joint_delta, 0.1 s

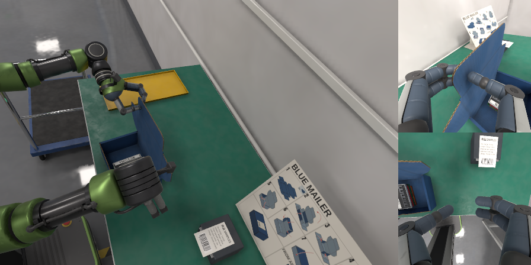R joints 14 -5 118 36 -105 84, 463 -261 258, 24 -13 -96, -3 -99 13, 36, tips 0 -27 129, 12 26 131, -12 26 131. L joints 7 3 89 65 -97 -1, 567 72 268, 64 -70 -32, -77 -58 -27, 9, tips 0 13 129, 12 -12 131, -12 -13 131. Torso joints 796. Base. Camera 332 -519 913, 43 48 -76, 85 -50 16

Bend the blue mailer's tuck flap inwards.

R500500500500500500501t500499500i500500500m500500500 L501501497500500491491t500496500i500505500m500505500 B500500500
